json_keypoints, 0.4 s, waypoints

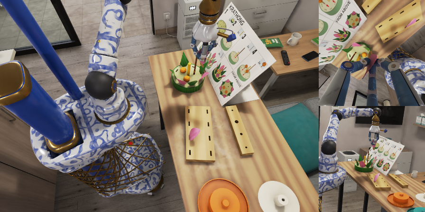R 445 -83 269, -2 -4 -100, -100 5 2, 3, tips 0 -12 147, 7 5 145, -6 5 146. Base. Camera 55 -512 795, 23 49 -84, 88 -48 -4
{"arm": {"points": [448.0, -78.5, 389.2, 456.8, -83.4, 269.1, 434.1, -82.2, 269.6], "thumb": [0.0, -12.1, 146.8], "index": [7.0, 4.8, 145.5], "middle": [-5.9, 4.6, 146.0]}, "base": [0.0, 0.0, 0.000]}

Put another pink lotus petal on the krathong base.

{"arm": {"points": [515.6, 22.2, 377.4, 517.9, 10.8, 257.5, 498.3, 7.0, 259.2], "thumb": [0.0, 1.3, 139.8], "index": [0.5, -4.3, 139.9], "middle": [2.1, -6.4, 139.0]}, "base": [0.1, 0.1, 0.000]}
